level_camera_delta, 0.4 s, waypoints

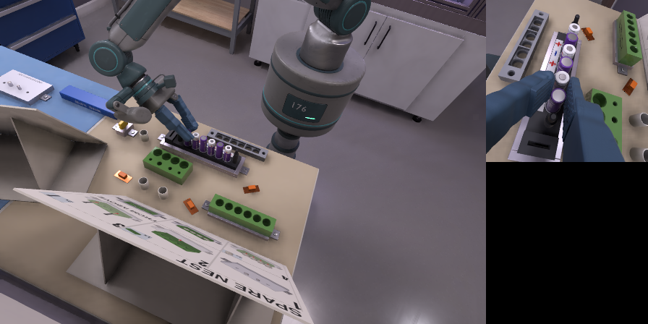R -70 529 480, 71 64 -28, -36 -1 -93, 17. Base. Camera 605, 11 79 61, 99 -14 0

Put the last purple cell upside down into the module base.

R500500501500500500515 B500500500
